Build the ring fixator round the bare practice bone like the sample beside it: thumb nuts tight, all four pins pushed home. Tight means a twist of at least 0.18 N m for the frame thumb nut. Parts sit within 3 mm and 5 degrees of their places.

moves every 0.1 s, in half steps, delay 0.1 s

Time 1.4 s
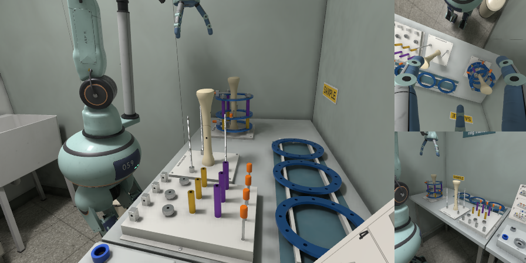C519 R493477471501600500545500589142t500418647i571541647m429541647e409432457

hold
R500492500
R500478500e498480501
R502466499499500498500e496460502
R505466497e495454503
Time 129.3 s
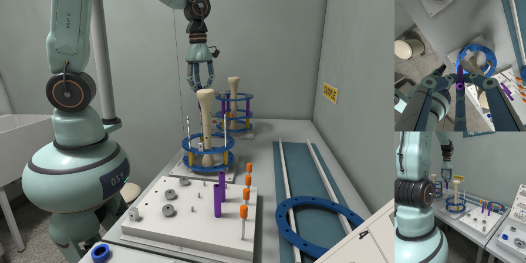C519 R500525445500600501522501402010t500488645i511507646m488508645e425427422

Rt499508496i489494494m511493494
R500506500t499508496i490495494m511494494
R500516500t499507497i491495495m510495495
R498534501496500500500t499506497
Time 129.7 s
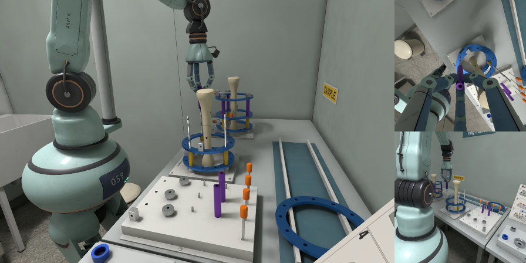C519 R500526445500600501522501403010t500488646i511507646m488508646e425427422

R498554501488500503500t499506497i492496496m509495495
R499570503484500503500t499506497
R502574504482500504500t499506497
R499566503486500504500t499506497
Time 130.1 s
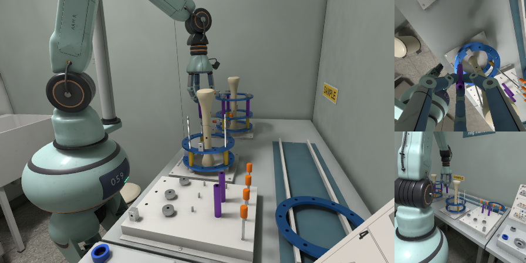C519 R500537445498600493522494403010t500487646i511507646m488508646e431429425

R500552500t499506497i492496496
R500538500t499506497m510495495
R497526499499500498500
R499516498
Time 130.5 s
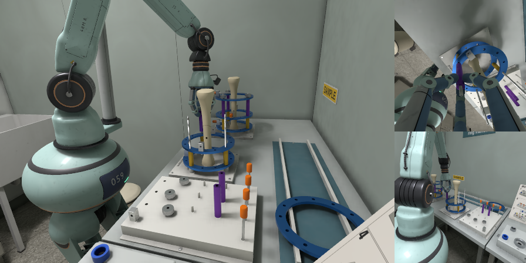C519 R500549445496599487522488403010t500488645i511507646m488508646e440433429

R500508500
hold
Rt499506497i491495495m511494494
Rt499506498
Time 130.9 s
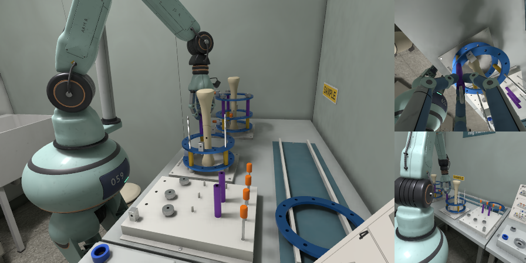C519 R500551445497599487522488403010t500488646i511507646m488508646e440433429

Rt499503499i495497498m506497497
Rt500501500i499500500m501500500
Rt500498500i502501500m498501500
Rt500496500i503502500m497502500
Rt500493500i506504500m494503500
Rt500493500i507503500
Ri505502500m497501500
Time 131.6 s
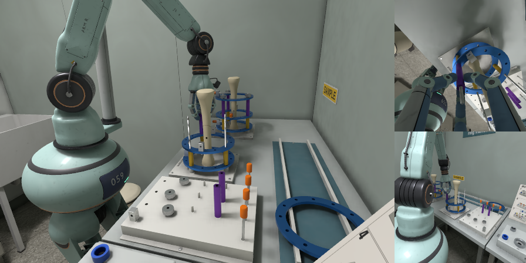C519 R500551445497599487522488403021t500482646i515510646m483511646e440433429

Rt500497500
R500492500t500499501
R501480502
R500462504
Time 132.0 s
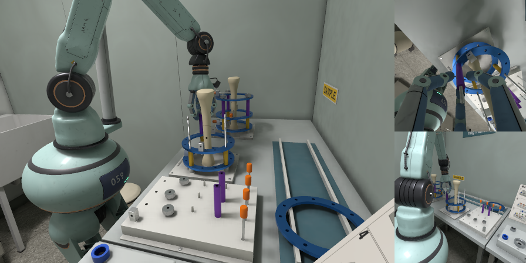C519 R500550445497599487522488403027t500478646i519511646m481511646e439433429

R495444504
R488426497504500498500
R474412483504500500500
R463408469504500500500
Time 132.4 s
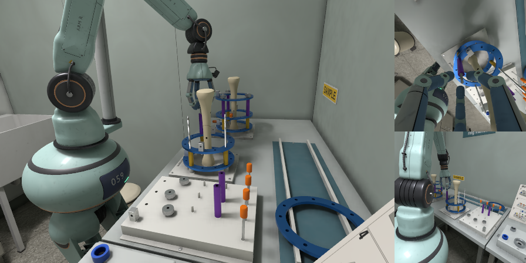C519 R498536445498599489522489403027t500478647i519511646m481511646e428428425

R459414455504500500500
R459436442504500500500
R466460428504500500500
R476488416
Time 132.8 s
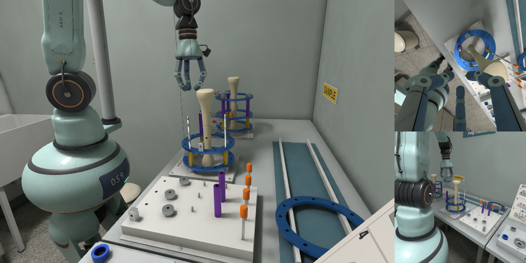C519 R490520434498600492522493403027t500478647i519511646m481511646e411425418

R490516408502500499500
R501536404502500499500
R513548405502500499500
R520556407502500499500
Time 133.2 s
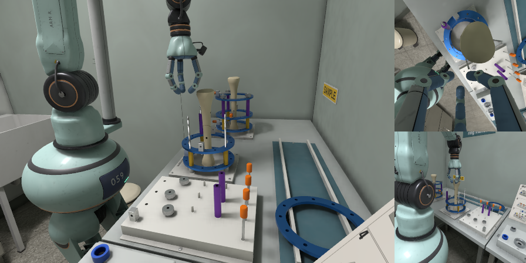C519 R488524414499600495522496403027t500478647i519511646m481511646e412425418

R526556410
R531558412502500499500
R537558414
R541556414501500497500
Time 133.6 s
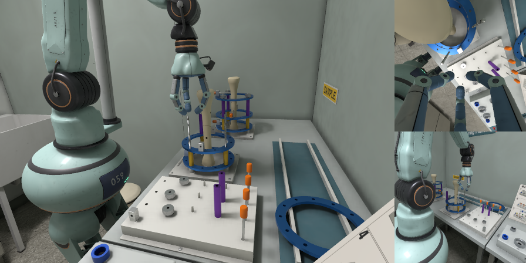C519 R494536395499600498522498403027t500478647i519511646m481511646e426428413

R544552415
R546552414
R547552416499500498500
R543552427502500499500
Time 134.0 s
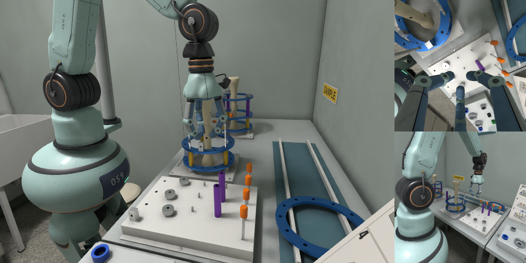C519 R502546378500600499522499403027t500478647i519511646m481511646e437433406

R535554439
R525546459499500498500
R513534481
R504522494
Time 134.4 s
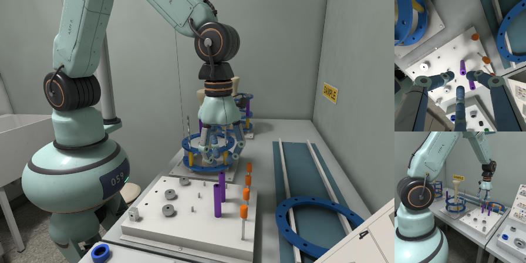C519 R510557365500600500522500402027t500478647i519511646m481511646e450441396

hold
hold
hold
hold
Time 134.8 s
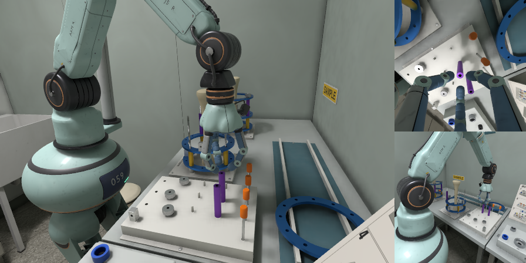C519 R510559365500600499522499403027t500478647i519511646m481511646e450442396

hold
R500508500
R500518500
R500530500
R500534500
R500528500
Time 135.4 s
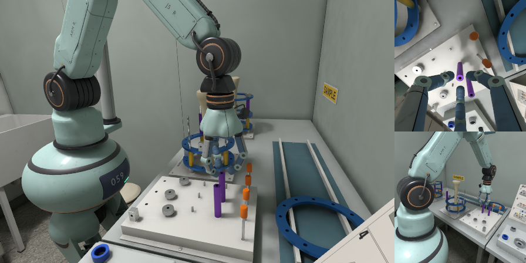C519 R510564365500600500522499403027t500478647i519511646m481511646e453444395

R500518500
hold
hold
R500500500t500505500i496498501m503498501
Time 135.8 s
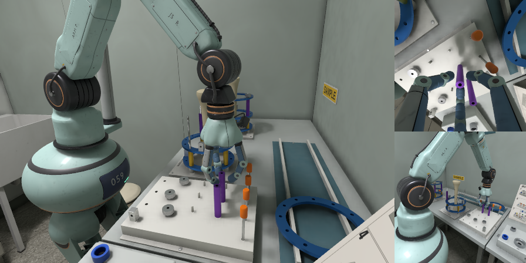C519 R510567365500600499522499403027t500478647i519511646m481511646e454445394

hold
Rt500505500i496498500m504497500
Rt500504500i495497500m505497500
Rt500504499i495497498m505497498
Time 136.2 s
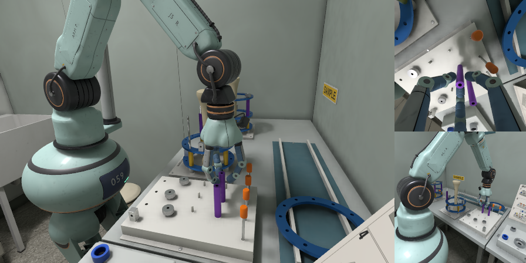C519 R510567365500600499522499403018t500484647i515509647m485509647e454445394

Rt500502500i497498500m503498500
Rm501499500
hold
hold
Ri499499499
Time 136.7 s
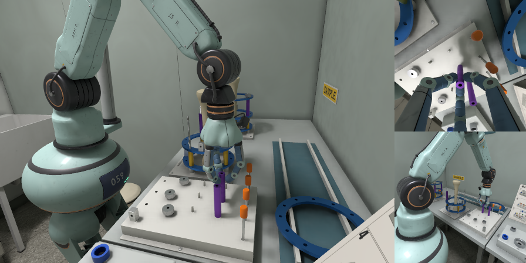C519 R510567365500600499522499403013t500485647i513507647m487507647e454445394

Rm502499499
R500498500
R500490500t500501499i498499499
R501480502
R500478504t500502499
R501478511m502499499
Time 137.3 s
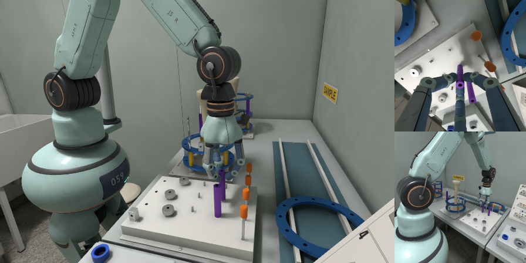C519 R510565365500600499522499403013t500485647i513507647m487507647e453444395

R505468529
R509454547
R509438560m503499499
R512428567
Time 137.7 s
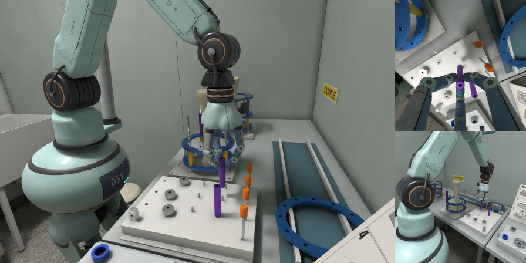C519 R511556372500600499522499403013t500486647i513507647m487507647e448439401

R514424567
R514422567i497499498
R513422565
R515420564
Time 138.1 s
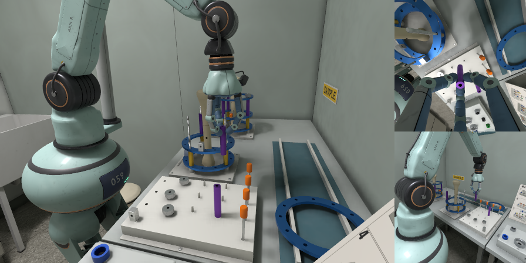C519 R514539387501600499522499403013t500486647i512507646m488507647e440433409

R517422565m503498499
R516430566i497498499
R513452565
R510470559
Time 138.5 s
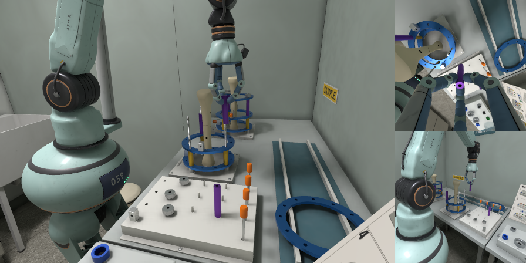C519 R517523401501600499522499402012t500486647i512507646m488507647e436431414

R507486543
R504494527
R502498513t500502499
R500500504m503498498
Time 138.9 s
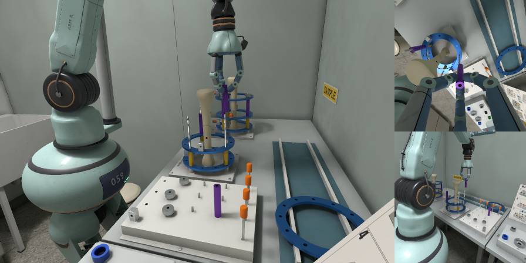C519 R518520410500600499522499403012t500486647i512507646m488507647e436431416

hold
Ri497499499
hold
Rt500503499
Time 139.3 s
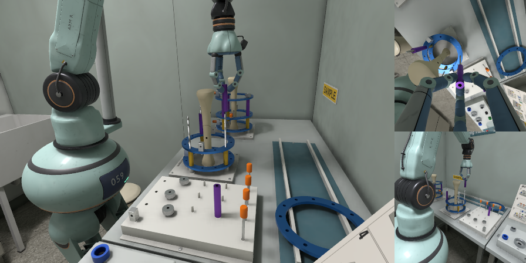C519 R518520410500600500522499402012t500486647i512507647m488507647e436431416

hold
hold
R500502500
R500508500
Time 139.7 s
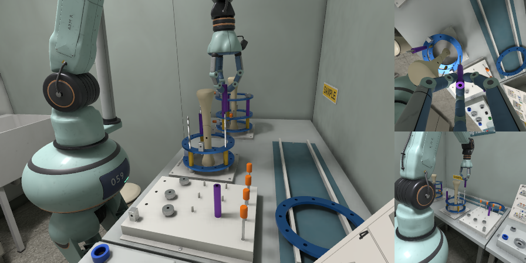C519 R518521410500600500522500402012t500486647i512507647m488507647e436431416

R500512500501500502500i497498499
R502512499
R502510499
R500510500i496498499
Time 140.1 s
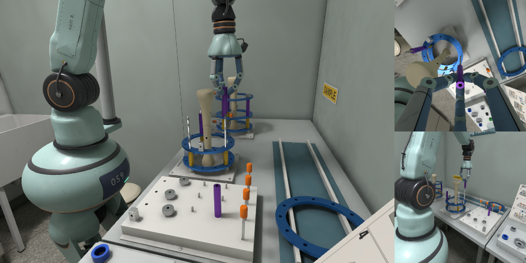C519 R518523410500600500522500402012t500486647i512507647m488507647e437431416

R498512501
R500510500
hold
Ri497498498
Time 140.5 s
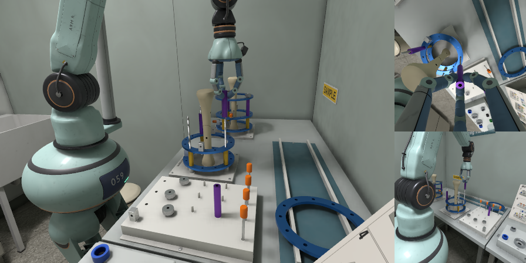C519 R518525410500600500522500402012t500486647i512507647m488507647e438432416

hold
hold
R500512500i497498498
R500526500501500502500
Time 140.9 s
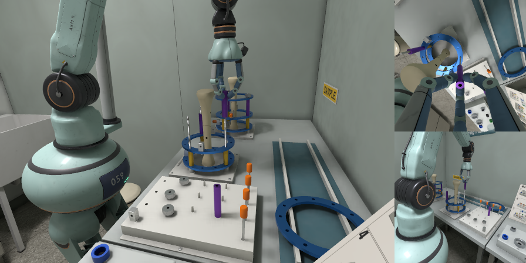C519 R518526410500600500522500402012t500486647i512507647m488507647e438432415

R499548498507500506500m504498499
R501566497511500510500
R502572499512502512500
R502570499511500510500i497498498m504498498
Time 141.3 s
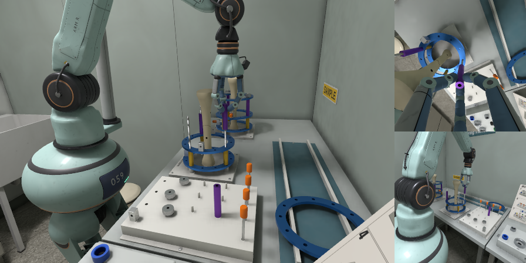C519 R518539410493600507521508403012t500486647i512507647m488507647e446436413

R500558500509500505500
R500544500
R499530498
R500520500
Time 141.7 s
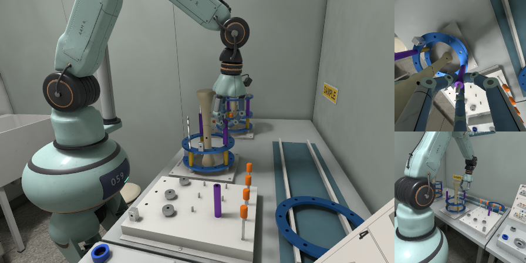C519 R518549410491599510521512403012t500486647i512507646m488507647e452440412

R500510500
hold
Ri497499499
hold
Rt500496499i502502500m498502498
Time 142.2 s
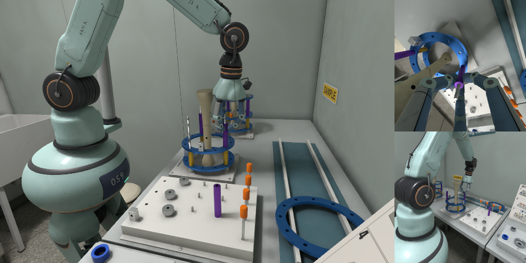C519 R518550410491599510521512403012t500486647i512507646m488507647e453440412

Rt500493499i505504500m495504498
Rt500492499i506504499m494504498
Rt500495500i506503500m494503500
R500498500t500498501m496501502
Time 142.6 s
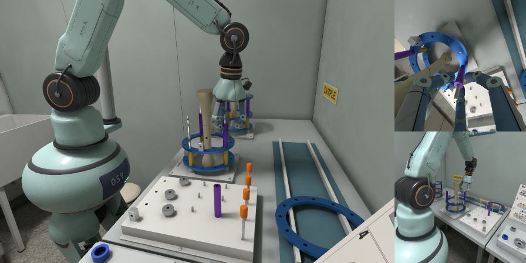C519 R518550410491599510521512403025t500478646i517510645m483510645e453440412

R502486499i502501501
R504476498
R505474497
R509476496
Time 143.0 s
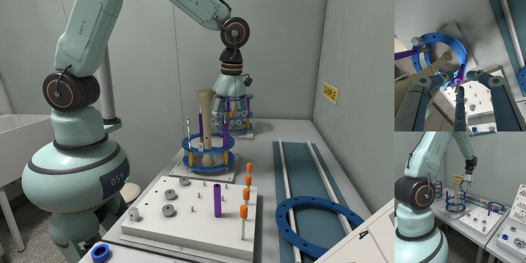C519 R519546409491599510521512403029t500478647i519511646m480511647e451439412

R523478492497500499500
R534480484496500497500
R531488468496500495500
R517496448496502495500
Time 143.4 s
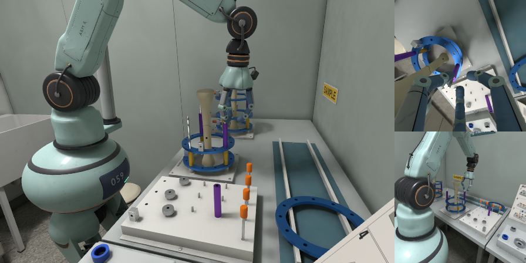C519 R525542405493599508521510403029t500478647i519511646m481511647e453440411

R494508427494504496500
R476518412493506494500
R464526409493508494500
R455530409494510496500
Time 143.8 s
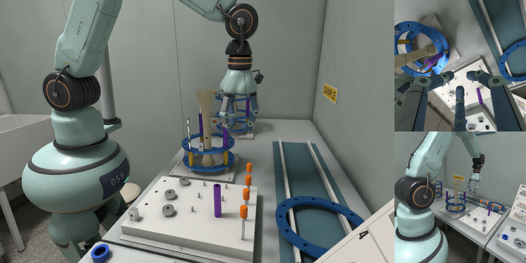C519 R521546387497600504517505402029t500478647i519511646m481511647e451440405

R454532411494512496500
R453534409494512496500
R453534409495514498500
R458532411497516499500
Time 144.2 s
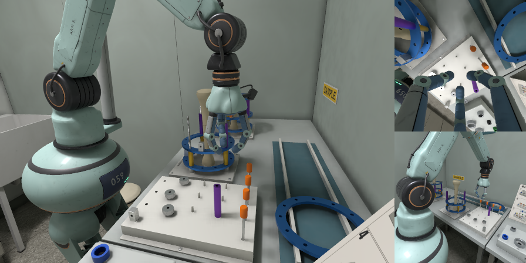C519 R511553367499600501508501400029t500478647i519511646m481511647e448440398

R469528420497516499500
R479524437497514499500
R488520457497510499500
R497514475497506499500
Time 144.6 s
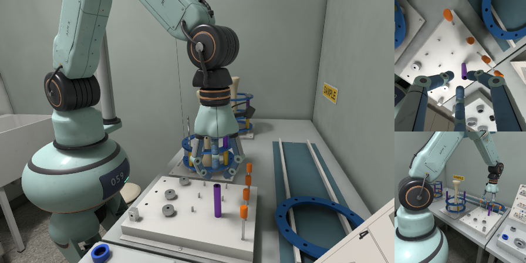C519 R506558354500600500498500400029t500478647i519511646m481511647e449442392

R499508489
R501502497
hold
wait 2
R500508500
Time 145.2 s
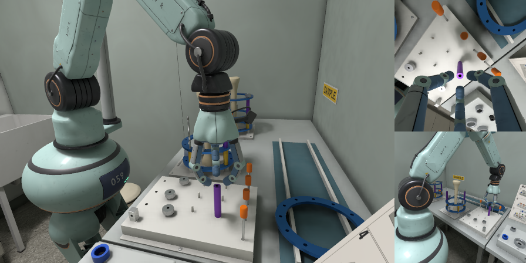C519 R506559351501600499496499400029t500478647i519511646m481511647e449443390

R500518500
R500528500
R500534500
R500528500
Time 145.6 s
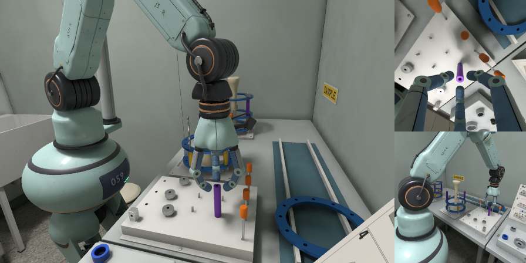C519 R506565351500600499496499400029t500478647i519511646m481511647e452446389

R500518500500502500500
hold
R500502500500500500500
R500500500t500505500i496498500m504498500
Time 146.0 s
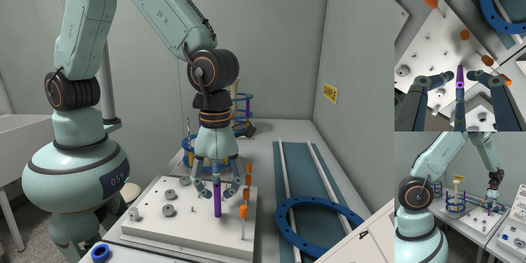C519 R506567351500600499496499400029t500478647i519511646m481511647e453447388

hold
Rt500505500i496498500m505498500
Rt500505500i496497500m505498500
Ri496497500m504498500
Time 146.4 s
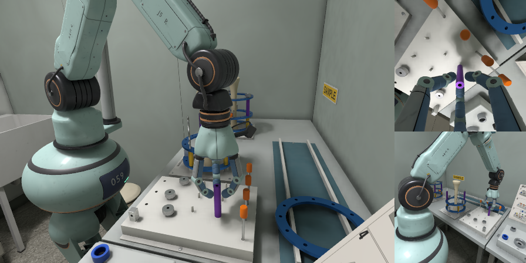C519 R506567351500600499496499400018t500484647i515509647m485509647e453447388

Rt500503498i496498498m504498498
Rt500501500i498499500m501499500
Rt500504499i496498498m505497498
Rt500507497i492495496m509495496
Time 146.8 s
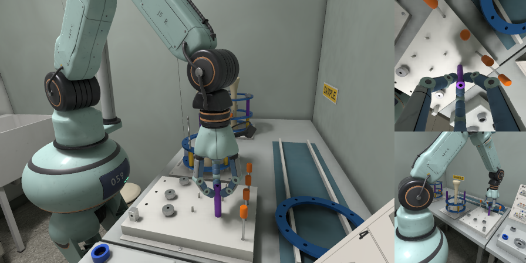C519 R506567351500600499496499400013t500486647i513507646m487507647e453447388

Rt500510495i488493493m513493493
Rt500507496i491495495m509495495
R500498500t500504498i493496497m506496497
R500488500i494497497m505497497
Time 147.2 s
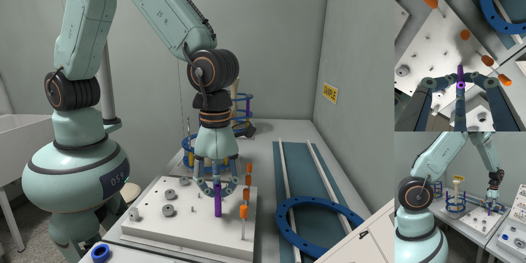C519 R506567351500600499496500400011t500487646i513507646m489507646e453447388

R501476502
R500468504
R498464510
R492456526500502500500t500505498i493496497m507496497
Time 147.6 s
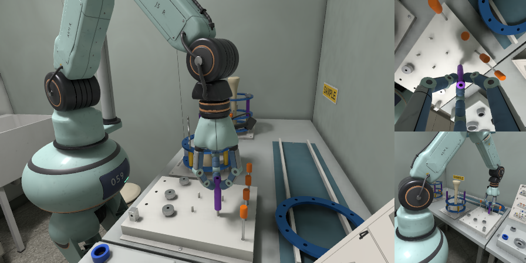C519 R506562352500600499496499400011t500487646i513507646m489507646e451445389

R486446544i493496496m507496496
R481442562501504502500
R480440574501506502500
R478442579500506500500m506497497
